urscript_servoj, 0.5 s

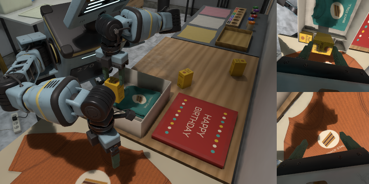R joints 137 29 -90 67 -83 99 -51, 641 -217 123, -1 0 -100, 100 1 -1, 100. L joints 150 4 -82 89 114 -99 23, 427 -55 209, 0 0 -100, 91 42 0, 60. Torso joints 264. Base. Camera 1011 -360 683, -63 45 -64, 59 81 0
servoj([2.3940, 0.4981, -1.5701, 1.1684, -1.4415, 1.7340, -0.8970]) # right
rq_move(23) # right
servoj([2.6102, 0.0706, -1.4373, 1.5584, 1.9861, -1.7265, 0.4094]) # left
rq_move(116) # left
set_torso([0.264])
set_base([0.000, 0.000, 0.0000])

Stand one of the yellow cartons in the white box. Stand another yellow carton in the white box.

servoj([2.3857, 0.4588, -1.5760, 1.0714, -1.4527, 1.7300, -0.9389]) # right
servoj([2.5949, 0.0230, -1.4644, 1.5419, 1.9682, -1.6858, 0.4248]) # left
rq_move(123) # left
